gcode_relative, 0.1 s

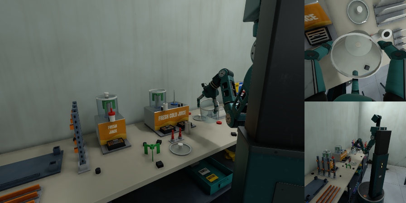R 498 153 173, 38 0 -92, 0 -100 0, 117, tips 0 -66 153, 59 34 153, -57 33 153. Base. Camera -503 233 452, 92 30 -24, 30 -95 -4

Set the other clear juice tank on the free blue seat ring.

G91 G1 X11.0 Y5.0 Z8.2 A-5.0 B-6.4 C5.2 S102.1
